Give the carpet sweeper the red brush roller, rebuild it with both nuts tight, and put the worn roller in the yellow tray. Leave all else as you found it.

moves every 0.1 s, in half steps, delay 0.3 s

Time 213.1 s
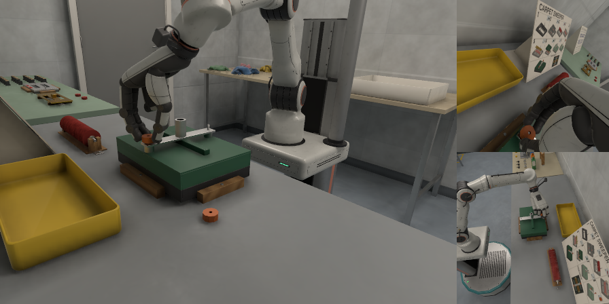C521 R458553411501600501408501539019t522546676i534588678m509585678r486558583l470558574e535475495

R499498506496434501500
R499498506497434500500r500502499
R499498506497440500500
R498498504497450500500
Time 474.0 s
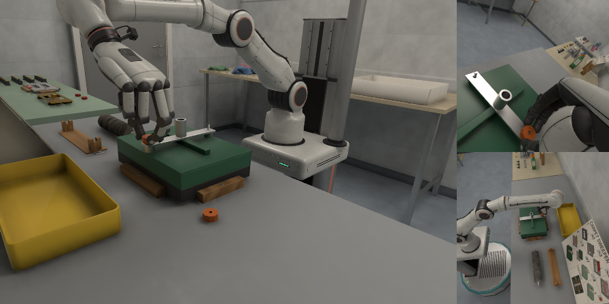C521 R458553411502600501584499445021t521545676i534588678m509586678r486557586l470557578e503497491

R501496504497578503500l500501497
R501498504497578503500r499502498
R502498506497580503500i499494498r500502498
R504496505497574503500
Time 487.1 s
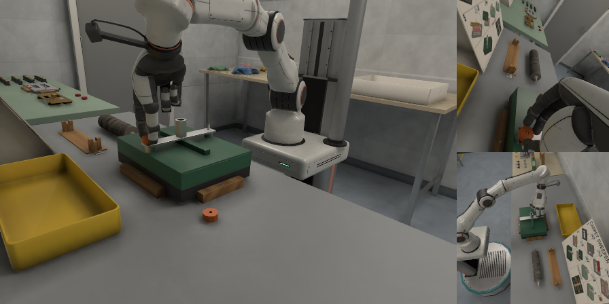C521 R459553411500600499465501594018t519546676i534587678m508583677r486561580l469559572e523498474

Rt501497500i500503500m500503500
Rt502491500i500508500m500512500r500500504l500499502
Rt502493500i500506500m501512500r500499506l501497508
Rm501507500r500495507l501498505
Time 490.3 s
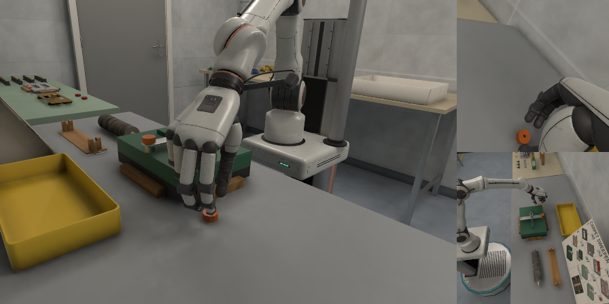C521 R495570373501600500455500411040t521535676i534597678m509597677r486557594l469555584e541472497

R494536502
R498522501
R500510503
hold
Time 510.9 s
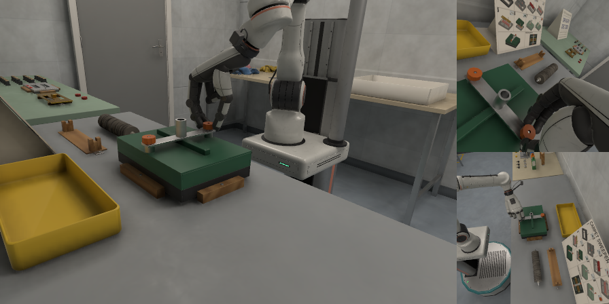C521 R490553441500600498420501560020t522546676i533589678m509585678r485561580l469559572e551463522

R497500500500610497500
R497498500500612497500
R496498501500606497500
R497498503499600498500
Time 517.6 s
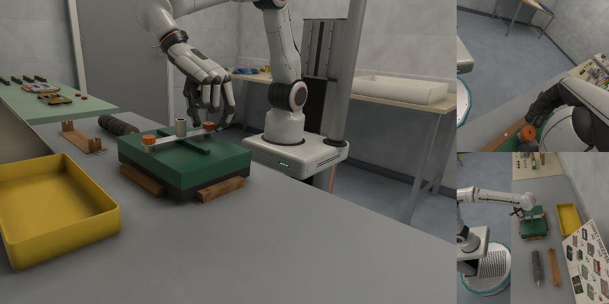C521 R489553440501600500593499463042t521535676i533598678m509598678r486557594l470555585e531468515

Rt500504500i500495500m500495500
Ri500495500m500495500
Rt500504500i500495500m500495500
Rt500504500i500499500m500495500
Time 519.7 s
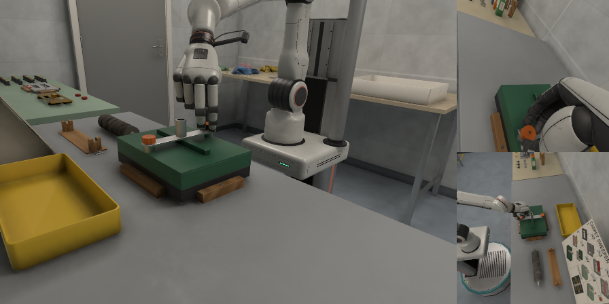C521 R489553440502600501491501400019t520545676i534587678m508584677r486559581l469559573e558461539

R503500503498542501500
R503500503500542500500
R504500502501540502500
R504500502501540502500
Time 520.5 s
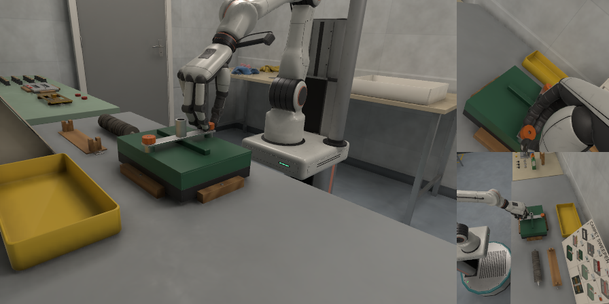C521 R489553441501600499429500429019t520546676i534588678m509585678r486561580l469559572e566463550

R503500500502554499500
R501500502501558502500
R501500502503564500500
R503500500503578500500
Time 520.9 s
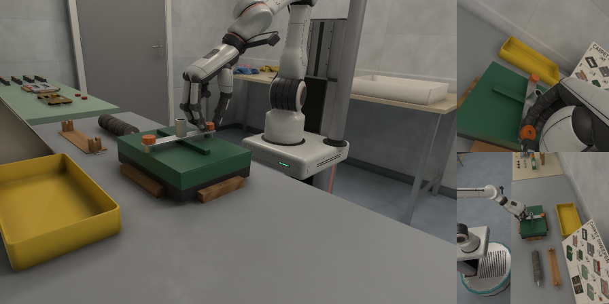C521 R489553441501600499411501455019t520546676i534588678m509585678r486561580l469559572e564463550

R502500499502594499500
R502500499503604497500
R502500499504606499500
R500500497504610499500
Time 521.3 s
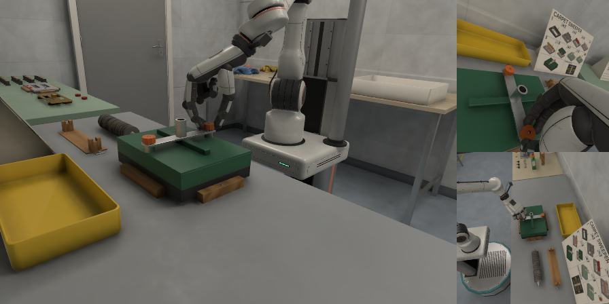C521 R489553441500600498400500508019t521546676i534588678m509584678r486561580l469559572e558461541

R500500497503612497500
R500500497502612496500
R499500498502614496500
R499500498500614497500
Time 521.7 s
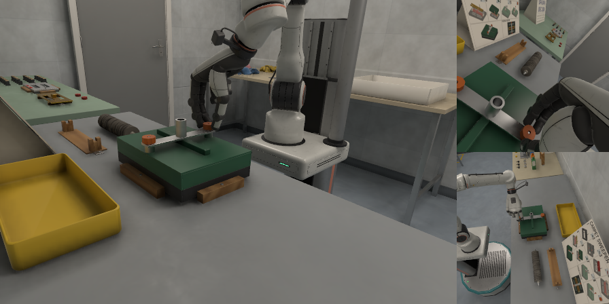C521 R490553441499600499438500578019t521546676i534588678m509584678r486561580l469559572e549464517

R499498498500610497500
R499498498500608497500
R497498500499600498500
R498498501499592498500
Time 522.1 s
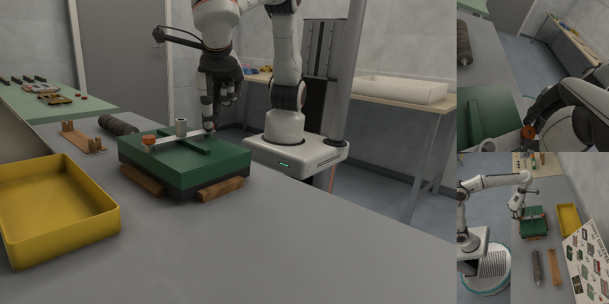C521 R490553440499600500519500598019t521546676i534588678m509584678r486561580l469559572e537472499

R498498501497588497500
R498498501496582498500
R500496503496550498500
R500496503496518498500t503511497i498491497m500496498
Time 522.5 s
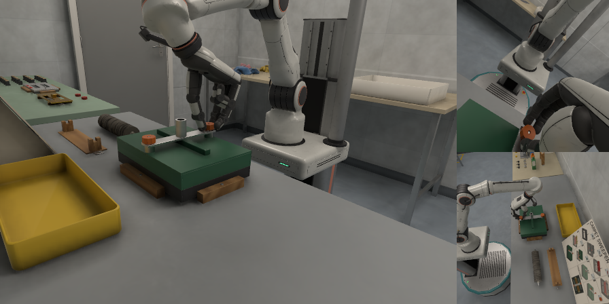C521 R489553440500600502585499552019t521546676i534588678m509584678r486561580l469559572e526476498

hold
Rt502507498i499493498m500498499
Rt501506498i499494498
R501498502500498500500t500503500i500498500m500499500
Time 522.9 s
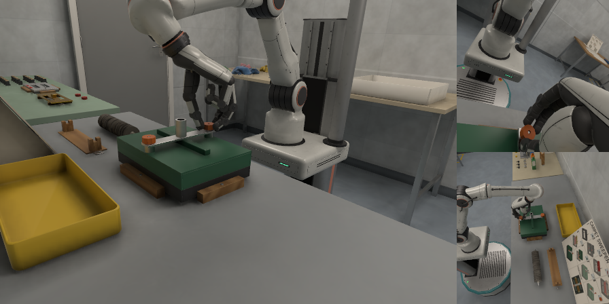C521 R489553440501600501595499532019t522546676i533588678m509584678r486561580l469559572e525475501

R501498502500496500500t500500501i500501500m500501500
R501496502500494500500t500499500i500501500
R501498502500490500500t500499500i499502500m500502500
R501498502500464500500t500498499i500502500m500502500
R503498503500434500500t500495500i500505500m500506500r500499501l500499501
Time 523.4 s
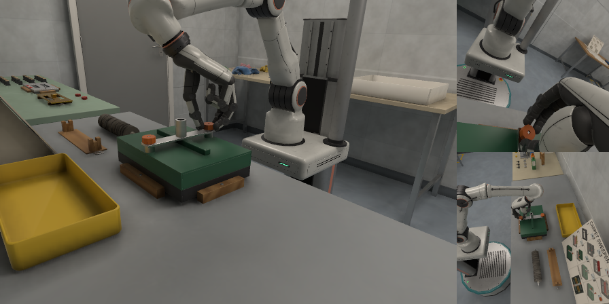C521 R489553440501600500594499534022t522544677i534590678m509585678r486561580l469559572e525475501

R503498500500418503500t500491500i500508500m500511500r500497504l501498505
R503498500501408502500t500493500i500506500m500510500r500495506l500498504
R503498503501400502500r500498509l501498508
R504498505503396503500
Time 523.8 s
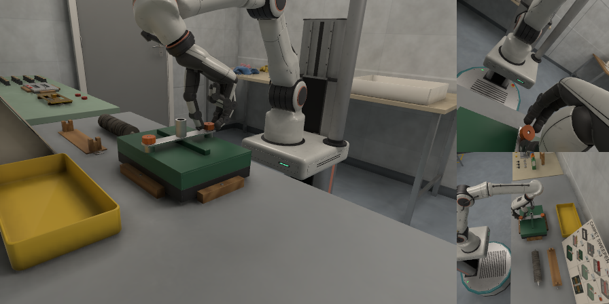C521 R489553440501600499581499558028t521541677i534593678m509588678r486561580l469559572e527476498

R504498505503392503500r500500503l501500504
R503498503503390503500r500500503l501500503
R501496504501390502500r500500503
R501496504501388502500r500500503
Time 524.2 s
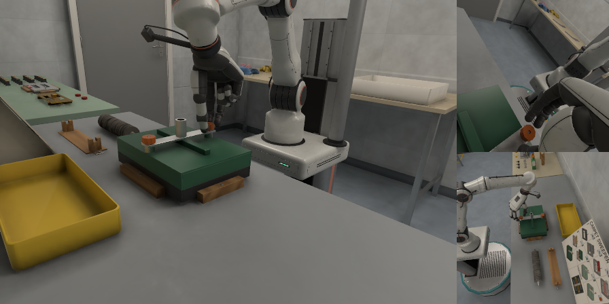C521 R490553440501600499520501598042t521535676i534599678m509598678r486557589l469556581e535473498

R499496506500388503500l500500501
R501496504497390503500
R501496504497394503500
R501498504497396503500
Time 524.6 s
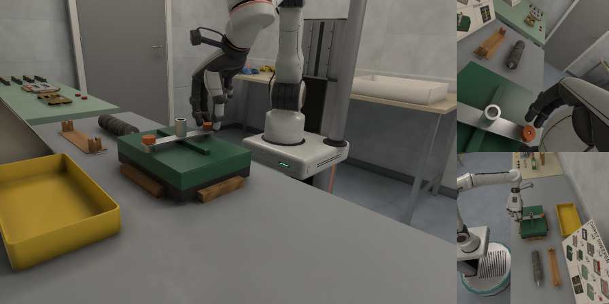C521 R490553440501600500441501580043t521534676i534599678m509598678r486557593l470556584e547466512

R501498504498398501500
R501496504496412501500
R500496503496432501500
R500496503496442501500
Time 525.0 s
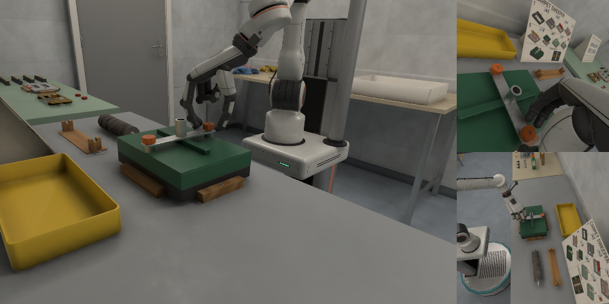C521 R489553441501600501400501502043t521534676i534599678m509598678r486557594l470556584e558461541

R498498501496446501500
R497498503496450501500
R498498501497456500500
R498498501497460500500
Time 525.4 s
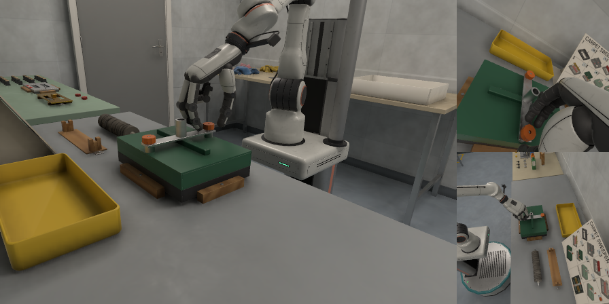C521 R489553441501600501410502455043t521534676i534599678m509598678r486557594l470556584e562462549

R498498501497460500500
R498498501497460500500
R498498501497460500500
R498498501497458497500
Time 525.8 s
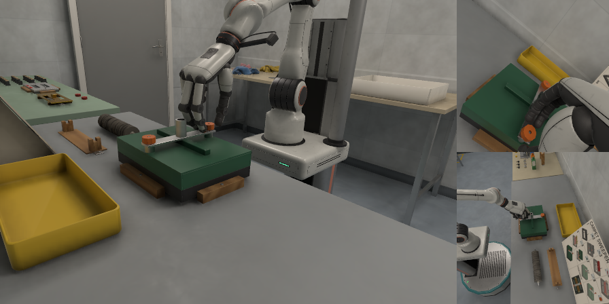C521 R489553441501600501432501427043t521534676i534599678m509598678r486557594l470556584e566463550

R497498500497458497500
R497498500499458498500
R498498501497456500500
R497498500499454498500
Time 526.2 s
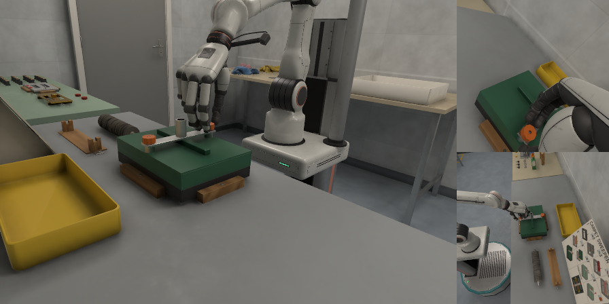C521 R489553441501600501459501409043t521534676i534599678m509598678r486557594l470556584e565462547

R499500498499446498500
R499500498500438497500
R499500498500432497500
R497500500500424497500
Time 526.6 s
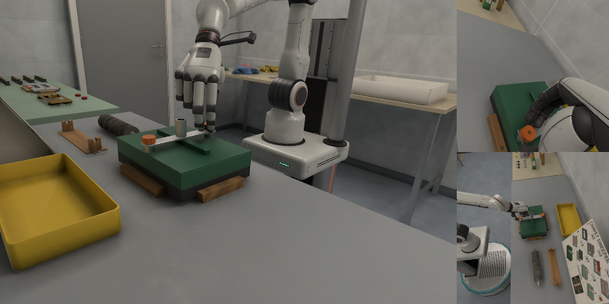C521 R489553441500600500492500400043t521534676i534599678m509598678r486557594l470556584e561462541

R498502501500414497500
R500502500502408496500
R499502498503402497500
R499502498503416497500
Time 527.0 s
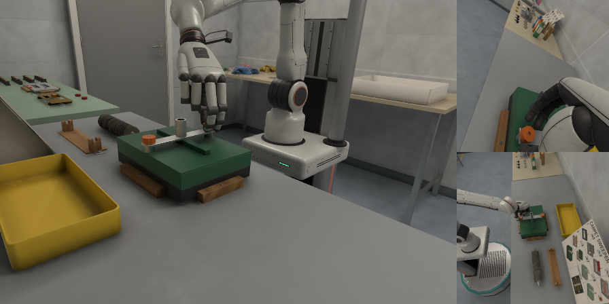C521 R489553440500600499543499410043t521534676i534599678m509598678r486557594l470556584e548462531

R500500497505456496500
R500500500
hold
hold
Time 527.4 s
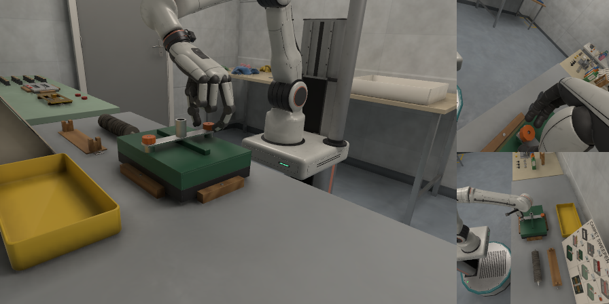C521 R489553440500600498590500457043t521534676i534599678m509598678r486557594l470556584e533467517

Rt500504500i500494500m500495500
Rt500505500
Ri500493500m500495500
Rt500504500i500493500m500495500
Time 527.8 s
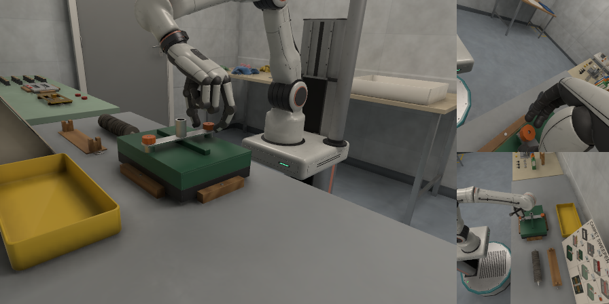C521 R489553440501600500593499462042t521535676i534598678m509598678r486557594l470556584e531468515

Rt500504500i500493500m500495500
Rt500504500i500498499m500495500
Rt500504500m500495500
Rt500504500m500495500
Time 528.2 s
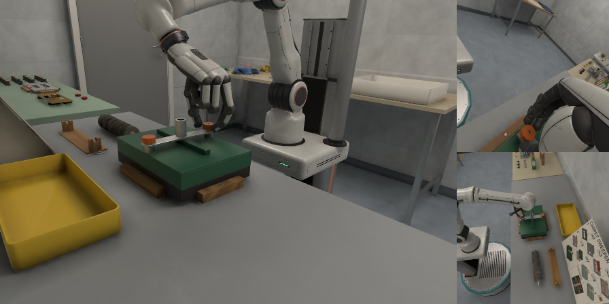C521 R489553440501600500592499462030t522540677i534590679m509592678r486557594l470556584e531468515

Rt500499500m500494500
Rt500501500m500499500
R501498502t500505498i499497499m500498498r500500499l500500499
Rt501511497i499496499m500497497r500500496l501500496
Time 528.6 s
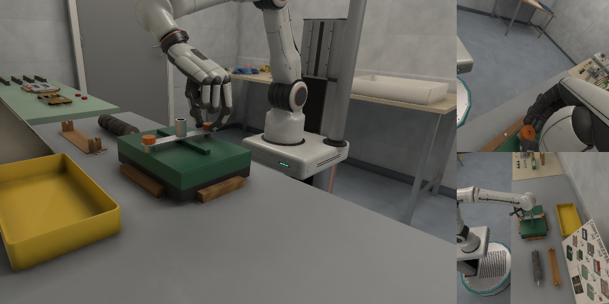C521 R489553440501600500592499462022t522544677i534589678m509585678r486557594l470556584e531468515

R500498503500516500500m500496498
R501498504500554500500i499496499r500500496l501501496
R501498507498586501500i499495499r500500496l501501496
R501498507498598501500t501510498m500495499r500500496
R502498506497596503500t502511498i499494499m500494498r500501496l500501497
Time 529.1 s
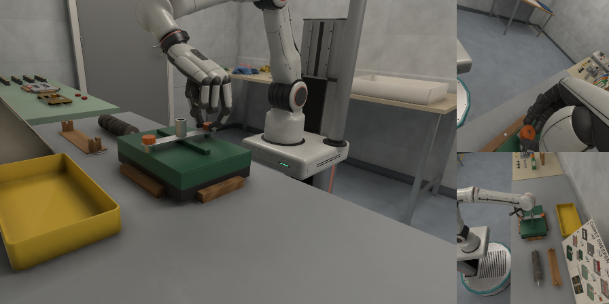C521 R489553440501600501591499458020t522545676i534589678m509584677r486557590l470556581e531468516

R502498506497588503500i499494498r500501496l500501497
R504498507497576503500t503512497r500501496l500501497
R502500506497568503500r499501497l500501497
R504500505498564504500
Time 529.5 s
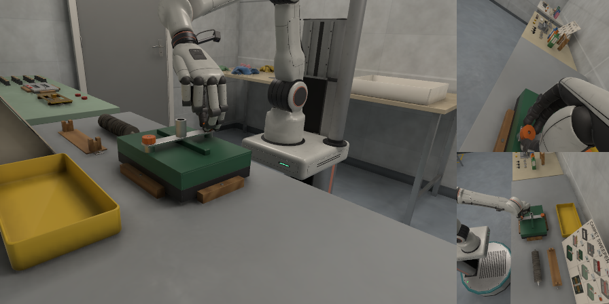C521 R488553440502600501544500410019t520545676i533588678m509584678r486557585l470557577e546462529

R504498505500554503500r499502498l500501498
R504500505500546503500
R504500505500542503500
R504500505500542503500t502511497r500502499
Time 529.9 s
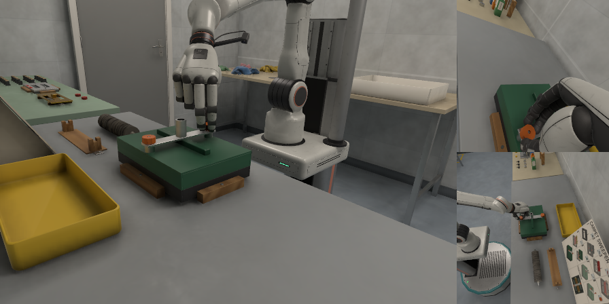C521 R489553441502600500486500401019t521546676i533589678m509584678r486558581l469559573e562462542

R504500502501542502500
R504500502501540502500
R503500503500540500500
R503500503500540500500
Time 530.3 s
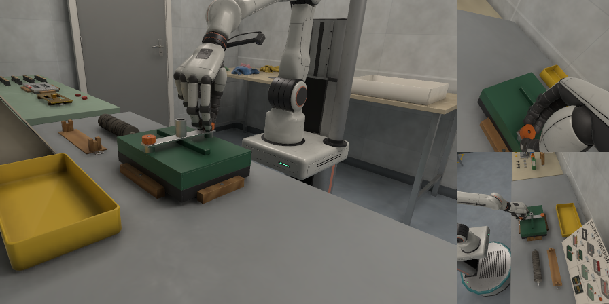C521 R489553441502600500458500409019t521546676i534589678m509584678r486560580l469559572e565462547

R504500502501540502500
R504500502501540502500
R504500502501546502500
R503500500503552500500
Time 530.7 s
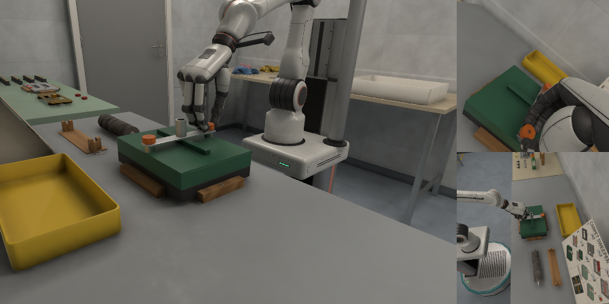C521 R489553441502600499432501427019t521546676i534589678m509585678r486561579l469559572e566463550

R501500502503554500500
R501500502503556500500
R503500500503570500500
R502500499503588500500
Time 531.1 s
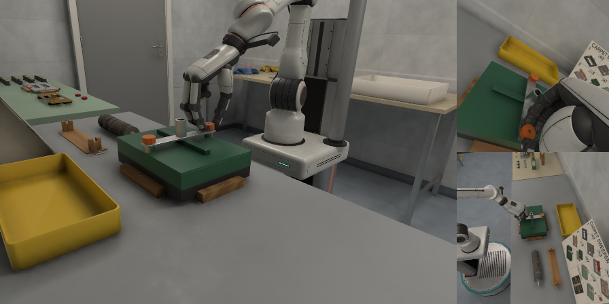C521 R489553441501600499410500456019t521546676i534589678m509585678r486561579l469559572e563462550

R500500500503600500500
R500500500504606499500
R499500498503608497500
R499500498503610497500
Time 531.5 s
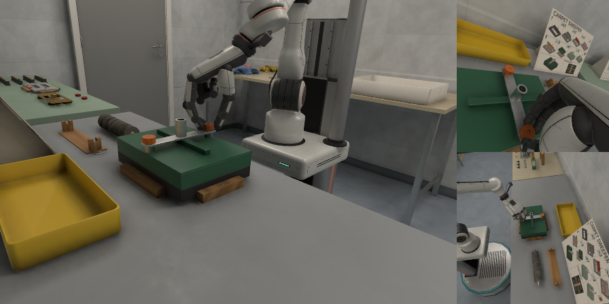C521 R489554441500600498400500508019t522546676i534589678m509584678r486561579l469559572e557461539

R499498498503610497500
R497500497503610497500
R496500498502612499500
R497498500500612497500
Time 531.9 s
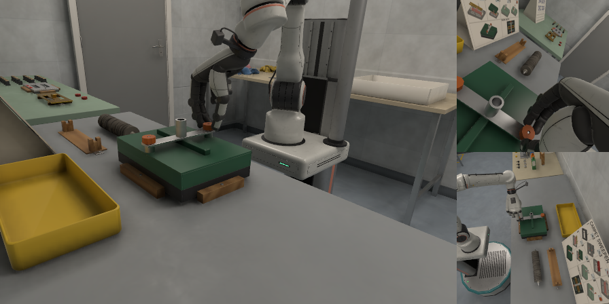C521 R490553441499600498438501579019t521545676i533588678m509583678r486561579l469559572e548465514

R496498501500612497500t504512497
R496498501500606497500
R495498504499600498500
R495498504497592497500
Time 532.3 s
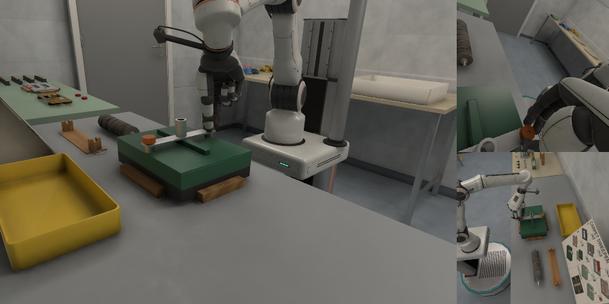C521 R490554440499600500518500598019t521545676i533588678m509584678r486561579l469559572e536473498

R495498504496586498500
R497498505497566500500
R499498506497530500500
hold
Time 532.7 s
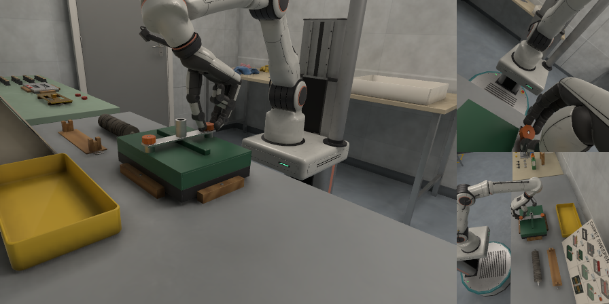C521 R490554439500600501581499559019t521546676i533588678m509584678r486561579l469559572e527476498

hold
R498498504499496498500t503509498i500496499m499496498
R498498504499494498500t501503499i500499499m500499499
R499498506500494500500t500499500i500501500m500501500
